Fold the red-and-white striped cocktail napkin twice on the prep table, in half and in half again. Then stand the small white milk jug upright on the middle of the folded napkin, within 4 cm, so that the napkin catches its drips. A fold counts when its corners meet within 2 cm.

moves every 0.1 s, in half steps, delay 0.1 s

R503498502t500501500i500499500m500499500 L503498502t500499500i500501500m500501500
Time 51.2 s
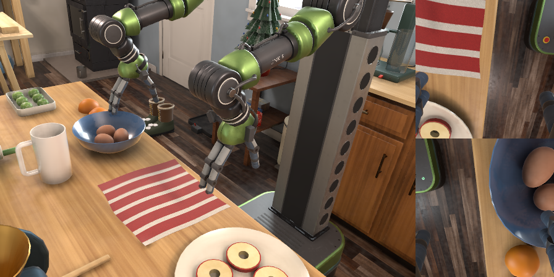C529 R451613495500600500422500437126t500425646i512574647m488574647e500527535 L520613409500600500578500563126t500575645i512426647m488426647e570526449

R491490482489490505500t500509500i500491500m500491500 L481490497497510512500t500491500i500509500m500509500
R474482449476476515500t500512500i500488500m500488500 L445480485491524528500t500488500i500512500m500512500
R466468424462456518500t500511500i500489500m500489500 L419468484492544540500t500489500i500511500m500511500
R475458416458438513500t500510499i500490499m500490499 L413458493497562544500t500489500i500511500m500511500
R488450417464424507500t500511500i500489500m500489500 L427452494500574536500t500489500i500511500m500511500
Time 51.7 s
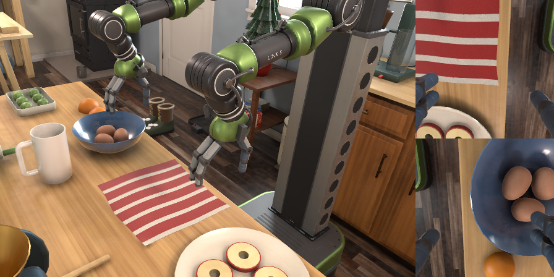C529 R447610486495599487432487427106t500438646i512561647m488561647e501527535 L511610407486599498585513551107t500563646i512439647m488439647e570527450

R499446420476418508500t500511500i500489500m500489500 L444446487498582525500t500489500i500511500m500511500
R504442423491414513500t500512500i500488500m500488500 L466442468489586512500t500489500i500511500m500511500
R506442427503414521500t500511500i500489500m500489500 L488440446480588501500t500489500i500511500m500511500
R509440429511412527500t500511500i500489500m500489500 L503440430471588493500t500489500i500511500m500511500
R510440432516414530500t500501500i500499500m500499500 L513440422466586489500t500489500i500511500m500511500
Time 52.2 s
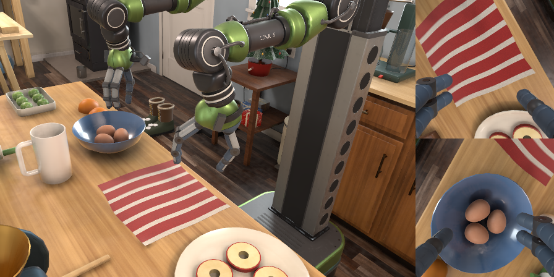C529 R446600470500597474483474405072t500455646i512544647m488544647e503525529 L502600401474596505597526497073t500546646i512455647m488455647e568526450

R510438432518414531500t500509499i500493499m500493499 L517440420465586488500t500492499i500506499m500506499
R510438432519414532500t500504500i500496500m500496500 L517440420465586488500t500497500i500503500m500503500
R510440432519414532500t500505500i500495500m500495500 L517440420465586488500t500492498i500506499m500506499
R511440433519414532500t500508499i500494500m500494500 L517440420465586488500t500484496i500513498m500513498
R508440433517412528500t500518496i500487498m500487498 L512440428469586489500t500501500i500501500m500501500
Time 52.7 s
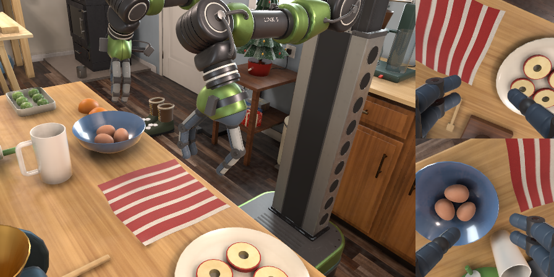C529 R447588456492598484544489411057t500463646i512537647m488537647e510523521 L504588384482598495578512438051t500534645i512466646m488466646e569527451

R507440435516412523500t500499500i500499500m500499500 L500440442472586488500i500496501m500496501
R506438437515410517500t500494501 L482436462482584488500t500509502
R506436437513410509500i500506501m500506501 L465436484489584488500
R505434438513408502500 L450434500494582487500i500499500m500499500
R505434438513408499500 L443434510497582486500
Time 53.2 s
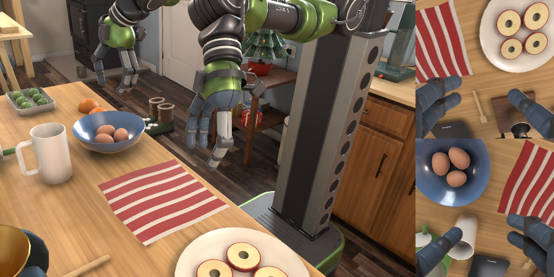C529 R448576443488598487588505453053t500464645i512534647m488534647e515522517 L502576375485599491531496405054t500536645i512465647m488465647e572530451

R502434439514408497500 L439434512500580486500
R502434439514408497500 L440432510500580486500
R503434437516408498500 L442434512500580486500
R505434438514408497500 L442432512500580486500
R507436440513408499500 L443434513502578487500
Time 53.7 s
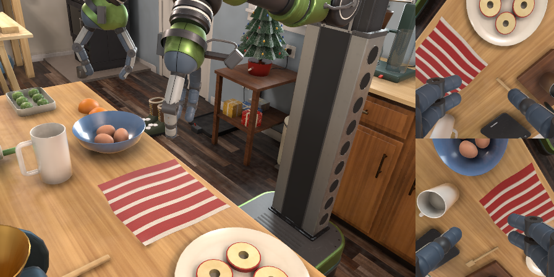C529 R449564430497600493599504515054t500464645i512535647m488535647e513516512 L490564376493600498475496403055t500536645i512465647m488465647e567524448

R506436441511412498500 L443436513502576487500
R504450455510430499500 L456448512501560491500
R501466474506458499500 L473466508499538494500
hold
R502492501500494500500 L499494504500506500500
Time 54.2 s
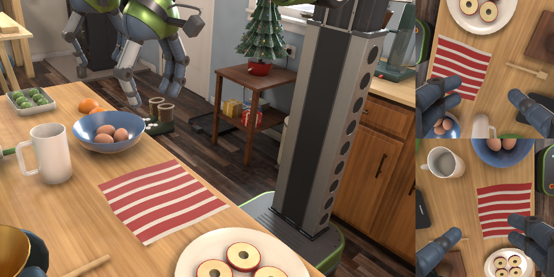C529 R450554420500600500580500560054t500464645i512535647m488535647e509504505 L481554378500600500438500422055t500536645i512465647m488465647e560514444

L502498504
hold
R502500504
R502504504 L501504503
R502512504e497506498 L501512503e495506497
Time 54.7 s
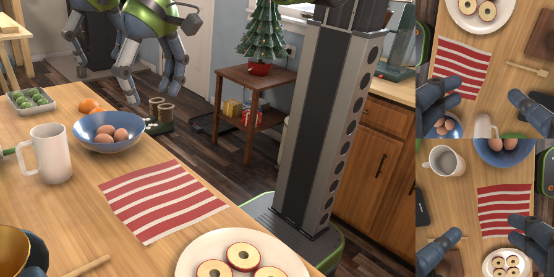C529 R450554420500600500579500561054t500464645i512535647m488535647e509503505 L481554378500600500437500423055t500536645i512465647m488465647e560514444

R501524506e497518498 L502524504e495518497
R501536506e495532497 L502536504e495534497
R502546504e495540497 L502546504e495542497
R502556504e495546497 L501556503e495548497
R502568504e497550498 L501566503e497552498
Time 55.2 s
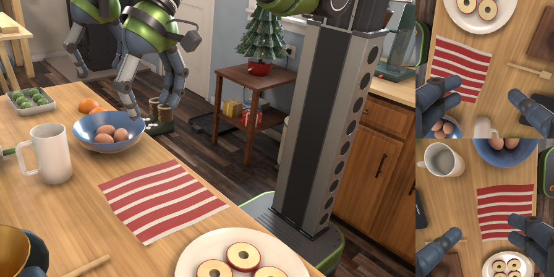C529 R450560420500600500579500561054t500464645i512535647m488535647e509509505 L481560378500600500437500423055t500536645i512465647m488465647e560519444

R502568504e497550498 L502566504e497552498
R502562504e497548498 L502562504e497552498
R502556504e495548497 L502556504e497550498
R502554504e495548497 L502554504e495550497
R502556504e495548497 L502556504e495550497
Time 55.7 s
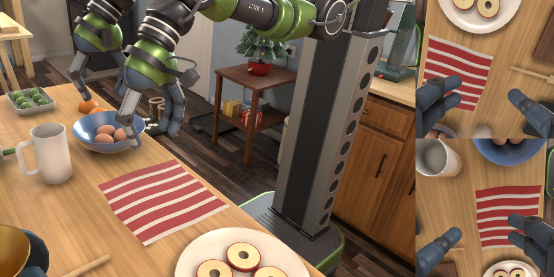C529 R450573420500600500579500561054t500464645i512535647m488535647e509520505 L481573378500600500437500423055t500536645i512465647m488465647e560531444

R502554504e495548497 L501554503e495550497
R501554506e495548497 L502556501e495550497
R501552506e495548497 L502552501e495548497
R501552506e495546497 L503552502e495548497
R502554504e495546497 L502552504e497548498
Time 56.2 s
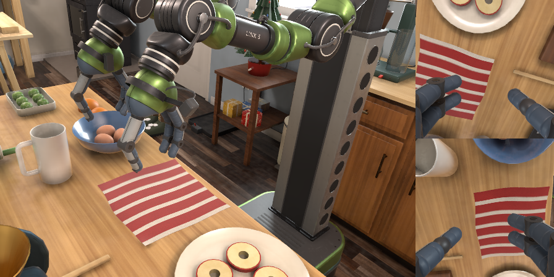C529 R450585420500600500579500561054t500464645i512535647m488535647e509532505 L481585378500600500437500423055t500536645i512465647m488465647e560542444

R502552504e495546497 L502552504e495548497
R502554504e495546497 L502554504e495548497
R502552504e495546497 L501552503e495548497
R502552504e495546497 L501554503e495548497
R502554504e495546497 L501554503e495548497
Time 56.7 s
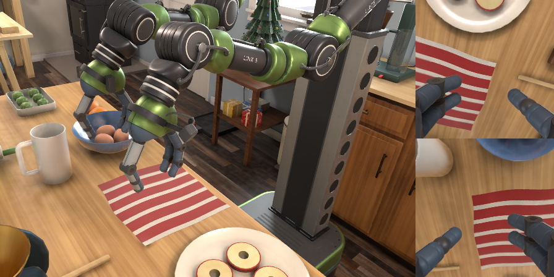C529 R450596420500600500579500561054t500464645i512535647m488535647e509543505 L481596378500600500437500423055t500536645i512465647m488465647e560553444

R501552503e495546497 L502552504e497548498
R501552503e495546497 L502550504e495548497
R501550503e495546497 L502550504e495550497
R502552504e497548498 L501554503e495550497
R502554504e497550498 L501556503e495550497
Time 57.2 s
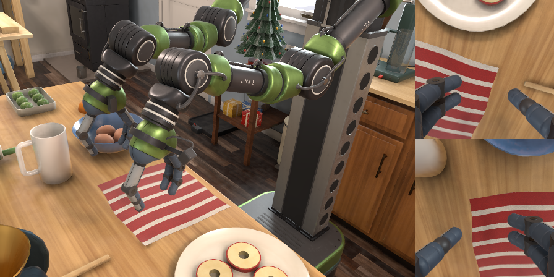C529 R450606420500600500579500561054t500464645i512535647m488535647e509554505 L481606378500600500437500423055t500536645i512465647m488465647e560564444

R502556504e497550498 L502556501e495550497
R502552504e497550498 L503550502e495550497
R502542504e495548497 L503540502e495548497
R502530504e495534497 L502530504e495536497
R502518504e495518497 L501518503e495520497
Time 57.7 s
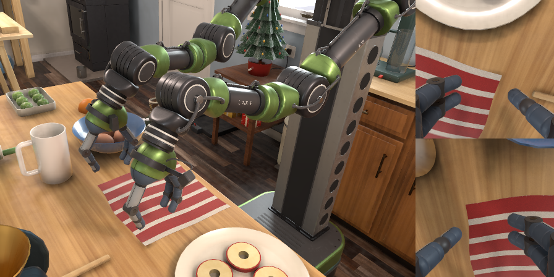C529 R450617420500600500579500561054t500464645i512535647m488535647e509565505 L481617378500600500437500423055t500536645i512465647m488465647e560576444

hold
hold
hold
hold
R497512505 L501512506
R492530509 L498530511
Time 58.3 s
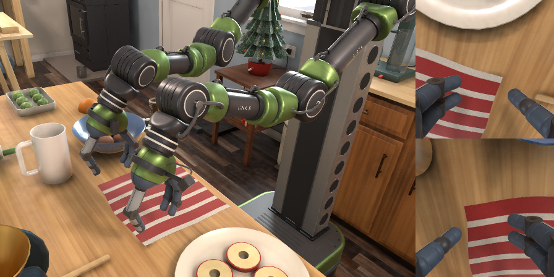C529 R450619420500600500579500561054t500464645i512535647m488535647e509568505 L481619378500600500437500423055t500536645i512465647m488465647e560579444

R491546511 L496546514
R493550510 L495550511
R497544508 L497542508498500499500
R500530507 L499530504
R501518506 L502518504
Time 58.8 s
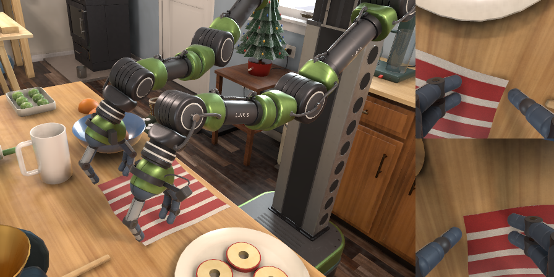C529 R448626421500600500579500561054t500464645i512535647m488535647e508569506 L480626380500600500437500423055t500536645i512465647m488465647e560580445

R502512504 L503512502500500500500
R502510504 L503508502
R502510504 L502508501
R502508504 L501508503
hold
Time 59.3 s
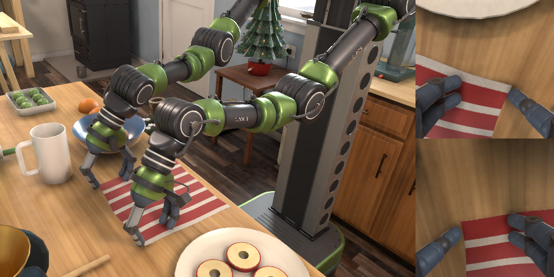C529 R448630421500600500579500561054t500464645i512535647m488535647e508569506 L480629380500600500437500423055t500536645i512465647m488465647e561581446

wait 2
Ri500501500
R502506504 L501504503
Rm500501500 L501506503
R502508504
hold
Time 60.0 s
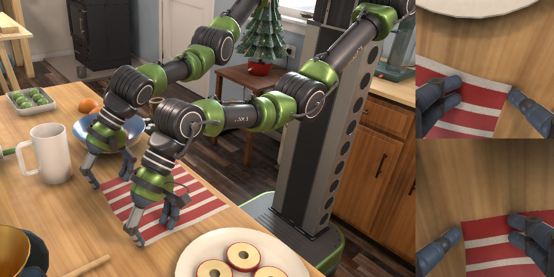C529 R448630421500600500579500561054t500464645i512535646m488535646e508568505 L480630380500600500437500423054t500536645i512465646m488465646e560580445

Rm500501501
Ri500501501 Li500499500
hold
Rm500501501
Ri500501501 Lm500499501
Rt500501500i500500501m500500501 Lt500499500i500500501m500500501
R504508505t500505500i500495500m500495500 L502506504t500495500i500504500m500505500
R506508506 L506506506i500505500
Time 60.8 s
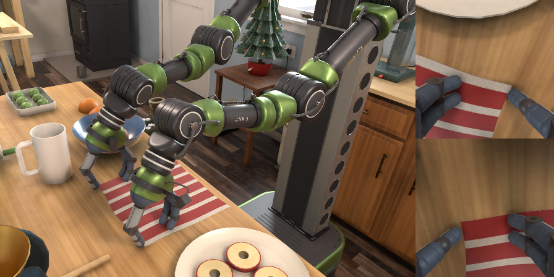C529 R448630421500600500579500561054t500464645i512535647m488535647e508567505 L480630380500600500437500423054t500536645i512465647m488465646e560580445

R507508507t500505500i500495500m500495500 L506506509t500495500i500505500
R509508508t500505500i500495500m500495500 L506506509t500495500i500505500m500505500
R509508508t500505500i500495500m500495500 L506506509t500495500i500505500m500504500
R509508508t500505500i500495500m500495500 L506506509t500495500m500504500
R509508508t500505500i500495500m500496500 L506506509t500495500i500504500m500504500
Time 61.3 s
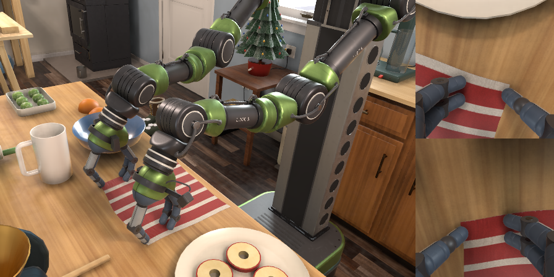C529 R449630422500600500579500561040t500472645i512529646m488530646e508570506 L481630381500600500437500423041t500528645i512470646m488470646e561581446

R509508508t500505500m500496500 L506506509t500495500i500504500m500504500
R509508508t500505500i500496500m500496500 L506506509t500495500i500504501m500504501
R509508508t500505500i500496500m500496500 L508506510t500495500i500504501m500504501
R509508508t500505500i500496501m500496501 L508506510t500495500i500504501m500504501
R511508509t500505500i500496501m500496501 L508506510t500495500i500505500m500505500
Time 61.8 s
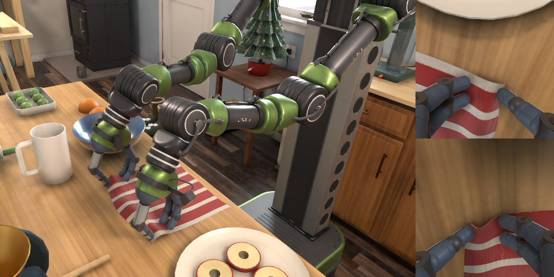C529 R451630423500600500579500561028t500479645i512524646m488524646e510573507 L482630382500600500437500423029t500522646i512475647m488476646e562583447

R511508509t500505500i500496501m500496501 L508508510t500495500i500505500m500505500
R509508511t500505500i500496500m500496500 L508508510t500495500i500505500m500505500
R509508511t500505500i500495500m500496500 L508508510t500495500i500505500m500505500
R511508509t500505500i500496500m500496500 L508508510t500495500i500505500m500505500
R509508508t500505500i500496500m500496500 L508508510t500495500i500505500m500505500
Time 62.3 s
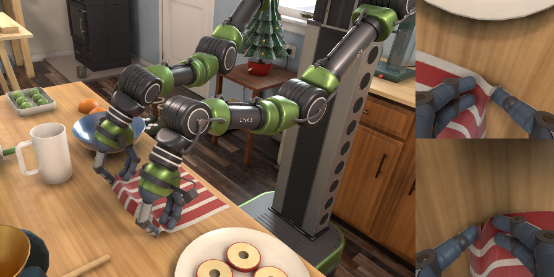C529 R452630424500600500579501561014t500486645i512517646m488517646e511576509 L483630383500600499437499423016t500515645i512482647m488483646e563585448

R509508508t500505500i500496501m500497501 L508508510t500495500i500505500m500505500
R509508508t500505500i500496501m500497501 L508506510t500495500i500504500m500504500
R511508509t500505500i500496501m500497501 L508506510t500495500i500504500m500504500
Rt500505500i500496500m500496500 L506506509t500495500i500504500m500504500
Rt500505500i500496500m500496500 Lt500495500i500504500m500504500
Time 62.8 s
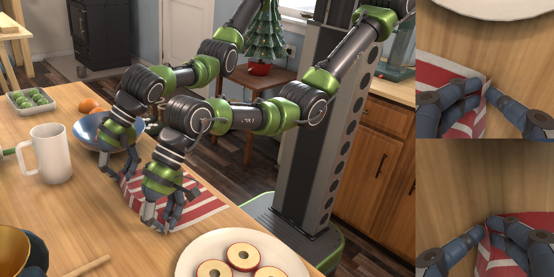C529 R453630425499600500579501561002t500492646i512511646m488511646e512578510 L484630385500600499437499423002t500508645i512488646m488489646e564587449

Rt500506499i500495500m500496500 Lt500495500i500504501
Rt500502499m500495500 Lt500494499i500505500m500505500
R506504506i500494500m500494500 L504502505t500498499i500506500m500506500
R504496505i500499499m500493499 L504494505i500507499m500507499
R504484505t500510496i500494497m500494497 L504482505i500508499m500508499
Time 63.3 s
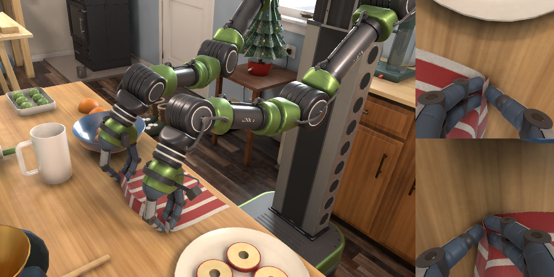C529 R454629425499600500579501561001t500491647i512508648m488508648e512579510 L484629385500600499437499423001t500509647i512491648m488491648e565587449

R506468506t500522489i500486493m500487493 L504468505i500508499m500508499
R504464508t500530481i500477488m500479488 L504464508t500494497i500504498m500504498
R504472508t500531480i500476487m500477487 L504472508t500481492i500512494m500512494
R503486507 Lt500471484i500520489m500520489
Ri500477488 Lt500466479i500526485m500525486
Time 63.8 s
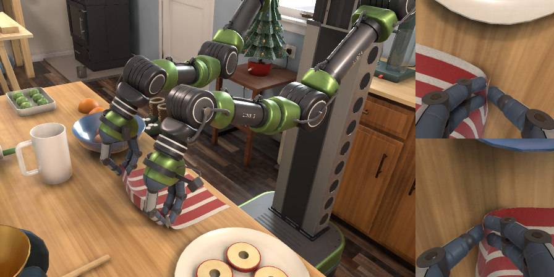C529 R454625426500600500579500561000t500493646i512508646m488508647e513580511 L485625386500600500437500423000t500510647i512493648m488494648e565588450

hold
hold
hold
L502496501
R502496504 L502496504
R504496505 L502494504
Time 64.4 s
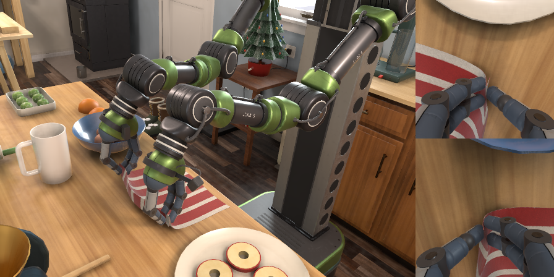C529 R454625426500600500579500561000t500493646i512508646m488508647e513580511 L485625386500600500437500423000t500510647i512493648m488494648e565587450

L502496504
R502498504
hold
hold
R512480511494498506500 L514482512496500507500
R526464522488498514500 L526468522490500515500
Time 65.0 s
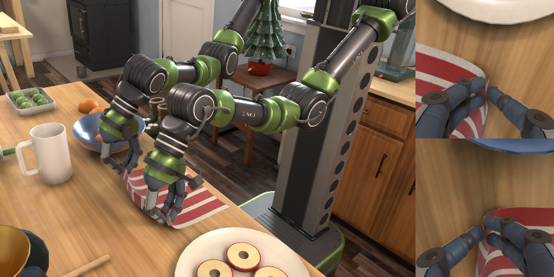C529 R455625426500600500579500561000t500493646i512508646m488508647e513580511 L485624386500600500437500423000t500510647i512493648m488494648e565588450

R546454536479498524500 L546456536481500525500
R560454547474500531500 L560454547475500534500
R568466553470500538500 L570466554470500538500
R567482555471502540500 L571482555469500539500
R565504551469502542500 L566502552468500541500
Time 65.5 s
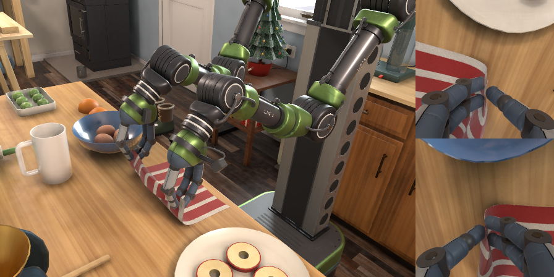C529 R462617432484598487577520560000t500493646i512508646m488509647e523596522 L493617392484598488438480424000t500510647i512493648m488494648e577601459

R560518547469502542500 L560518547469500542500
R553530543468500541500 L554530541471500540500
R548534537470500538500 L549534538472500539500
R536532529476498532500 L538532530476500532500
R527526521483498525500 L528526523482500524500
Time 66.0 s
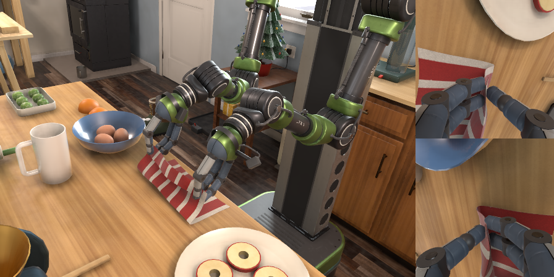C529 R473620440458585468567553551000t500493646i512508647m488509647e538611543 L504620400458585468448449431000t500510647i512494648m488494647e601615477

R516516513490498515500 L514516514488500514500
hold
R503502502 L503502502498500503500i500525486
L502500501
hold
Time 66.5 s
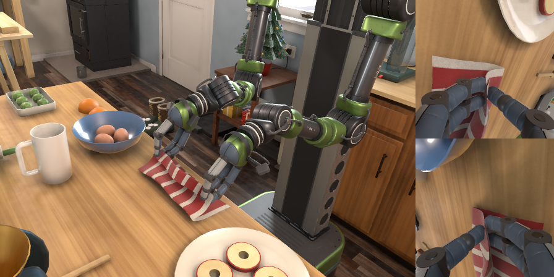C529 R476623443450577461561564547000t500494645i512508647m488509647e543615551 L507623403449577461455438436000t500510647i512494647m488494647e611618483

hold
Rt500525484i500480489m500480489 Lt500470482i500521488m500520489
R502500504t500507494i500496496m500495496 L502498504t500489492i500504495m500504495
Rt500485499i500514499m500513499 Lt500511498i500484499m500484499
Rt500477500i500520500m500519500 Lt500520499i500478500m500478500
Rt500475502i500521501m500521501 Lt500523501i500477501m500476501
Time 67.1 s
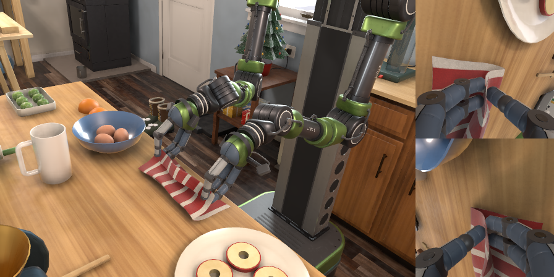C529 R476623443450577461561564547002t500492644i512510645m488511645e543615552 L507623403449577461455438436002t500510645i512491645m488492645e611618484

Rt500486501i500512501m500512501 Lt500513500i500487500m500487500
Rt500495500m500504500 Lt500504500i500495500m500495500
Ri500501500
Rt500501500
hold
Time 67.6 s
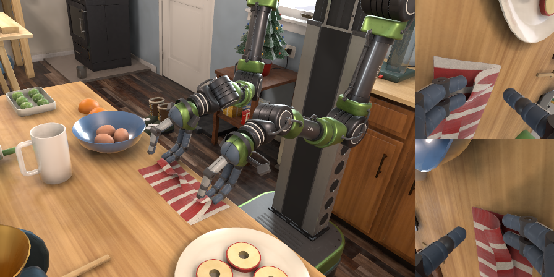C529 R476623443450577461561564547043t500469645i512529646m488529647e543615552 L507623403449577461455438436043t500531645i512470647m488470646e611618484

R502498504 L503498502i500501500m500501500
hold
R503498502502500497500 L503498502502500497500
R502498501507500490500 L501498503507500490500
R500496500515502481500 L499496502513500480500
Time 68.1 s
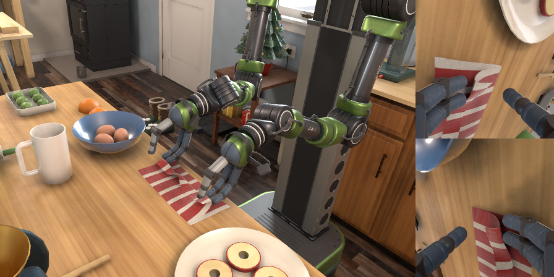C529 R476624443450577461561564548042t500470645i512529646m488529647e543615552 L508623403449577462455438436042t500530646i512471647m488471646e611618484

R497498501522502471500 L497496501522500471500
R496498499526502465500 L497496498526500465500
R497498498528500461500 L497496498528500461500
R498496499526500465500 L497496498526502465500
R498496499522498471500 L497494501523502470500
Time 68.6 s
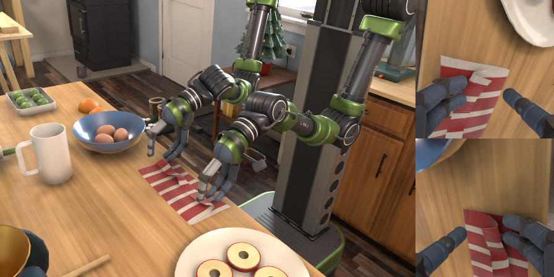C529 R476624443465590473571545554042t500470645i512529646m488529647e538611543 L508624403465589473445457429042t500530646i512471647m488471646e602615477

R500496500516500480500 L499494502516500480500
R502496501
hold
L501498503501500498500
hold
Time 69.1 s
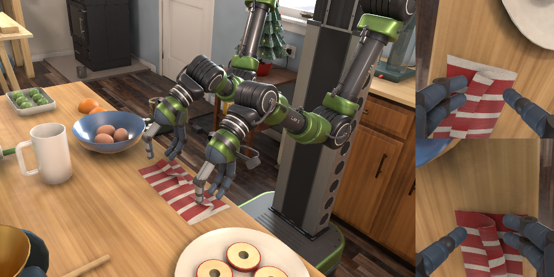C529 R476624443478596483576528558042t500470645i512529646m488529647e534608536 L507623403478596483440473425042t500530646i512471647m488471646e594612471

hold
hold
L502498501
hold
R499498502
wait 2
R497486498504498493500t500508500i500492500m500492500 L497486501505500496500t500491500i500508500m500508500
R496472492511498488500t500512500i500488500m500488500 L492474497511500488500t500488500i500512500m500512500
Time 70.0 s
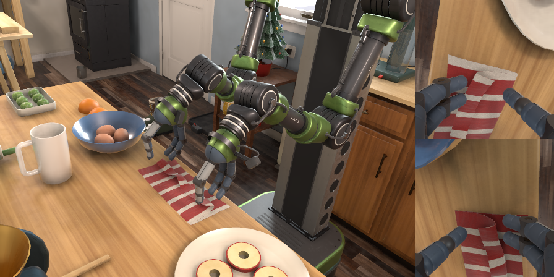C529 R476624443478596483576528558042t500470645i512529646m488529647e534607536 L507623403478596483440473425042t500530646i512471647m488471646e594612471

R488458485517500478500t500512500i500488500m500488500 L482460491518500481500t500488500i500512500m500512500
R484454477522500471500t500503499i500498499m500498499 L477456484525500473500t500496499i500503499m500502499
R478464471525500466500t500512496i500491497m500491497 L472464481528502468500t500487495i500510497m500509497
R476478467527498463500t500501500i500499500m500499500 L468478479531502465500t500497499i500502499m500502499
R476492467529498464500t500511497i500491498m500491498 L466492479529502467500t500489496i500509498m500509498
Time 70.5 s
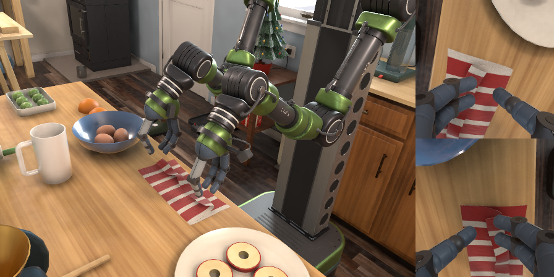C529 R474617439492599494579510561018t500483644i512518645m488518646e527599525 L504617401490599495437490423016t500516644i512483646m488483645e582605462

R478498468525498466500t500517492i500486495m500485495 L467500481528500468500t500484492i500513495m500514495
R481502475521500473500t500499501i500501501m500500501 L474502485524500475500t500502501i500498501m500498501
R486502481514500478500t500503500i500497500m500497500 L481500489518500481500t500499501i500502500m500502500
R494500491509500487500t500488506i500507504m500508504 L489498495t500512506i500493504m500493504
Ri500504502m500505502
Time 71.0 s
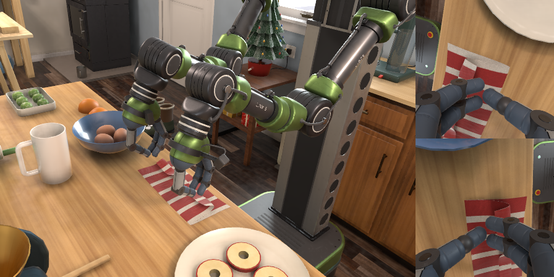C529 R470617433514598511578483561001t500492642i512510645m488509645e516583512 L499617397511598514437517424001t500508642i512490644m488490644e568592451

L499498502501500498500
hold
Rt500499500 Li500499500
hold
R501508503 L502508501
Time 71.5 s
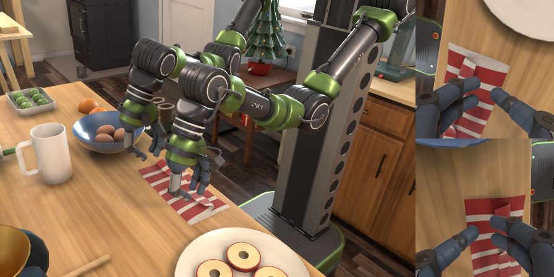C529 R470617433517598513577479560013t500484646i512514646m488514647e515580510 L498617397513598516438521424012t500515645i512486647m488486647e567589450

R501524503 L502524501
R502540504500502500500 L503540502502498501500
R504550505 L502548504
R504550505 L502548504
R504546505 L502542504
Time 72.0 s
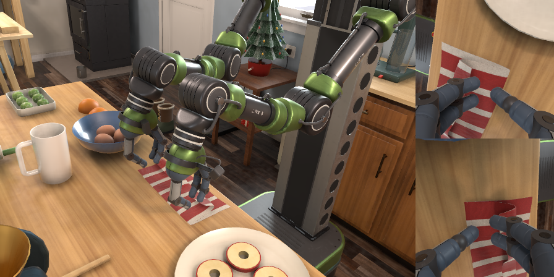C529 R470623433517598513577479560013t500484646i512514646m488514647e515581511 L498623397513598517438521424012t500515645i512486647m488486647e568591451

R502536504 L502528501
R502524504 L500508500
R502514504 L500496500
R502508504
R502508504 L501498503
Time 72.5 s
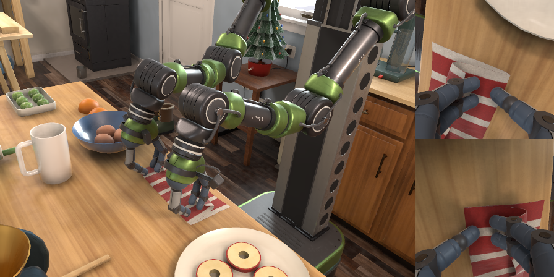C529 R470629433516598512578479560012t500485645i512514646m488514647e516583512 L498627397513598517438521424012t500515645i512486647m488486647e569592451

hold
R504508505
Rt500498501
hold
Rt500497502
Rt500496502
R504506505 L502500501
hold
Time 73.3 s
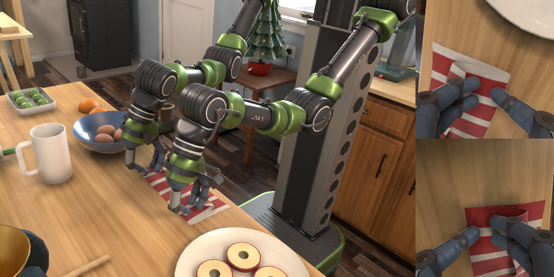C529 R470629433516598512578480560011t500486645i512514646m488514647e516583512 L498627397513598517438521424012t500515645i512486647m488486647e569592451

R502504504t500496502 L502502501
Rt500495502
hold
Rt500495502 L501500503
hold
Rt500494502
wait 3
R502504504t500494502 L502500501
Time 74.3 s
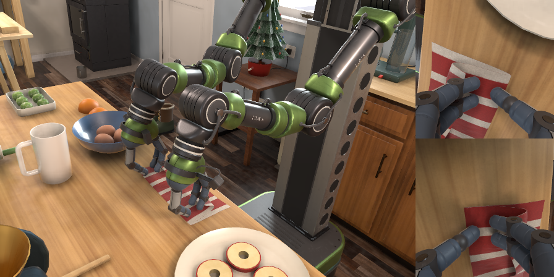C529 R470629433516598512578480560012t500485645i512514646m488514647e516583512 L498628397513598517438521424012t500515645i512486647m488486647e569592452

L502502501
Rt500493502 L502504501
L501504503
hold
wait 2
R502504504t500489502i500505500m500505500 L502498504t500504500i500495500m500495500
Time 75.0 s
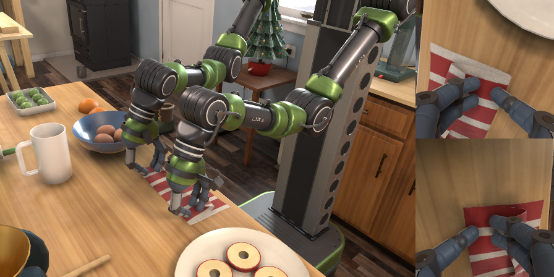C529 R470629433516598512578480560013t500485645i512514646m488514647e516583512 L498629397513598517438521424012t500515645i512486647m488486647e569592452

R506502506t500479501i500513500m500513500 L504498505t500513500i500487500m500487500
R506502509t500467500i500521500m500521500 L507498507t500520500i500480500m500479500
R508504510t500458497i500525500m500525500 L506498509t500526500i500475500m500475500
R506506509t500453493i500527500m500529500 L506498509t500534499i500473500m500473500
R506510509t500457491i500523500m500523500 L506500506t500537497i500477499m500471499
